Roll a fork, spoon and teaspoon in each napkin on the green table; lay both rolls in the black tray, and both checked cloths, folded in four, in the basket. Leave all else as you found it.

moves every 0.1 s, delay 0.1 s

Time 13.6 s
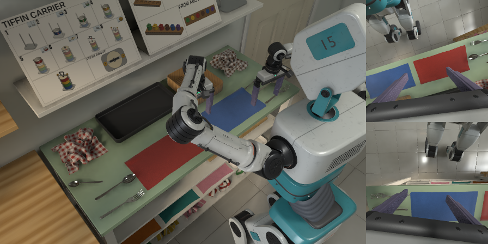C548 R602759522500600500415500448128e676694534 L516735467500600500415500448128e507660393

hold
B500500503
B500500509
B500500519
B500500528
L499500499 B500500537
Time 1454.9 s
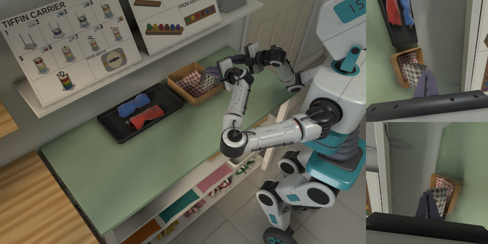C548 R559731561432547557531588464004e644757551 L536731542457546577469412535004e548709417

hold
hold
hold
hold
R497500502 L498500502
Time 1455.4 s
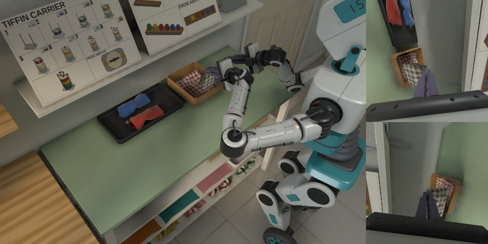C548 R559731561432547557531588464004e644757551 L536731542457546577469412535004e548709417

R494501505500500500500 L494501505500500500500
R490502510501500501500 L489502510501500501500
R486502514502500501500 L485502513
R482503517502500501500 L482503517502500501500
R479504519501500502500 L480504519502500502500
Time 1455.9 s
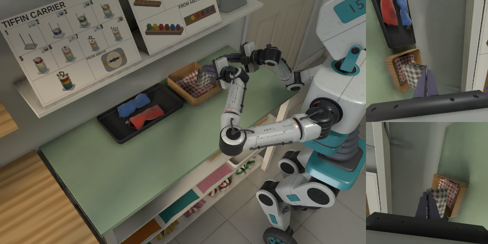C548 R553732566432545558530589466004e644757553 L530732547456545578470411534004e547710420

R479507520501500502500 L479507519
R480509520 L480509519501500501500
R482511519 L481512519
R483513518500499500500 L482514519500500500500
R483515518 L483514518
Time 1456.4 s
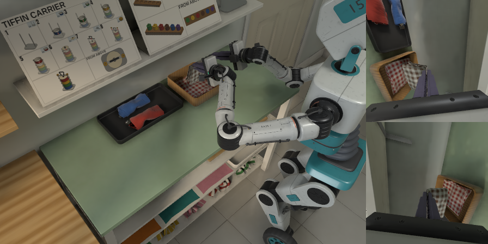C548 R542737577431543559528590467004e644755556 L519737557455542579472410532004e546714428

R484515518 L484514518
R484514518499500499500 L484514517499500499500
R484512518 L485512517
R485508517 L485508517e500497520
R485506517 L485506517
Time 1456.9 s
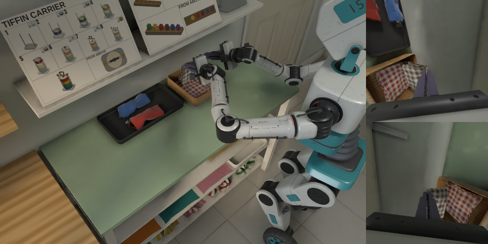C548 R533744587432544559529590467004e643753559 L510744568456543579471410533004e546716439

R485505517 L485504517
R485503516 L485503517
R486503516499500499500 L485502517
R486502517 L485502517499500500500
R485502517 L485503516
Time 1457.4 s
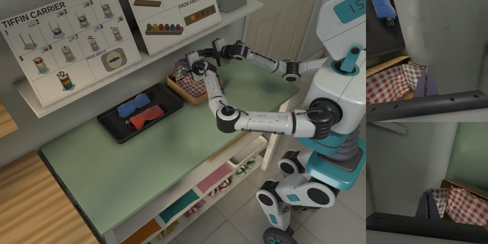C548 R525747597432545558529589466004e640748561 L502746577456543579471410534004e547715449

R486502516 L486502516499499499500
R488502514 L488502514
R490502512 L490502512
R492502508 L492501508
R495500505 L495501505
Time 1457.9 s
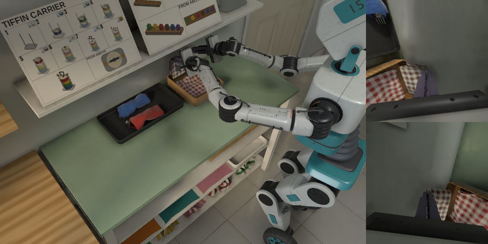C548 R518748605432545558529589466004e636741562 L495748585456545578470411534004e550713461

hold
R500500501 L500500501
hold
hold
hold
hold
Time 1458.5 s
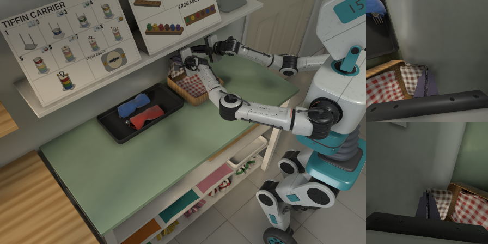C548 R517748606432545558529589466004e635740562 L494748586456545578470411534004e551713463

hold
R502500498 L502500498
R504500496499500499500 L504501496
R506500493 L506501493
R508501490 L508501490499501499500
R510502489 L510502488
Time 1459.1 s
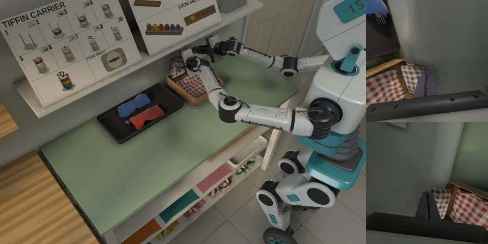C548 R519748603432545558530589465004e636741562 L496748584456545578470411534004e550714461

R510502489499500499500 L511502489499500499500
R508504490 L509504490499500499500
R507506491498500498500 L507506492498500499500
R505510494497500498500 L505510494497500498500
R503512496497500498500 L503513496497500497500
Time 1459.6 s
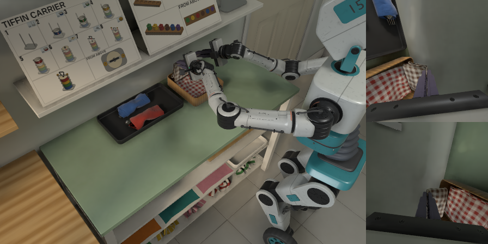C548 R524750598433548557532588463004e639746561 L501750578457547577469412536004e548715454

R503515496496500497500 L504515496496500496500
R504516495495500496500 L505515495495500496500e500497502
R506516493495500495500 L506515494495500496500e500496500
R507517492494500494500 L506516493494500495500
R507517491493500494500 L507518491493500494500
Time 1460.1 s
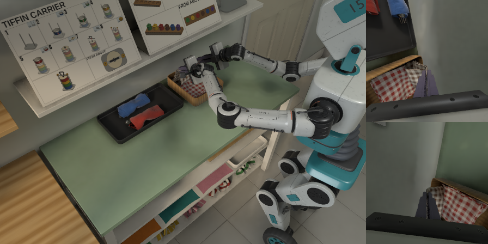C548 R527758595437557553537582457004e639748560 L503758575460556573463418543004e548714454

R508517491493500493500 L508517490493500493500
R509517490493500493500 L509517490492500493500
R510516489492500493500 L510517489492500494500
R510517489492500494500 L510516489492500494500
R509516489493500494500 L509516489493500493500
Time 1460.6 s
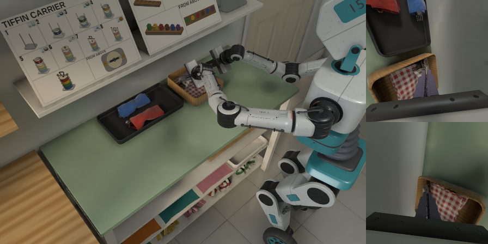C548 R531768590444571544546570446004e639748558 L508768570468570564454429554004e548714454

R509515489494500494500 L509515490493500494500
R508513490494500494500 L509514490494500495500
R508512491494500495500 L508512491495500495500
R508511492495500496500 L507511491495500496500
R506509494496500497500 L506508493496500497500
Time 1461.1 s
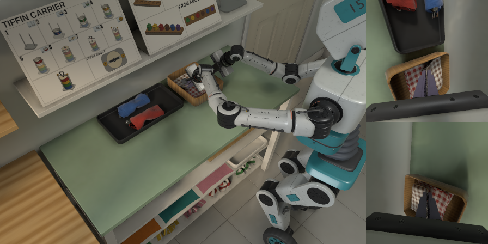C548 R536775584451580535553559439004e638748556 L513775564475579556447441561004e548714454

R503505496498500498500 L504506496497500498500
R502502498 L502503498
hold
hold
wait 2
R500502499499500499500 L500501499
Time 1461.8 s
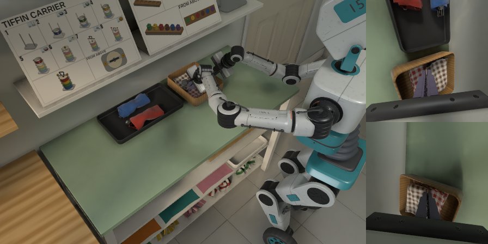C548 R537777583453582533554556437004e639749556 L514777563477582553446444563004e548715455

R501504498 L501503498500500499500
R503506496499500499500 L503506496499500499500
R504507495499500499500 L504508495499500499500
R505508495499500499500 L505509495499500499500
R505508495498500499500 L504508495498500498500e500499497
